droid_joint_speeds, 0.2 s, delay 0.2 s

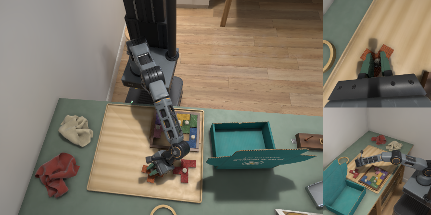R joints -33 62 49 -53 72 -78, 670 231 43, 49 -59 -65, -77 -64 0, 19. Torso joints 373. Base. Camera 806 371 1066, -41 -15 -90, -23 97 -6

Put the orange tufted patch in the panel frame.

[-0.02, -0.41, 0.44, -0.15, -0.25, -0.18, 1.00, -0.001, 0.000, 0.000, 0.00]
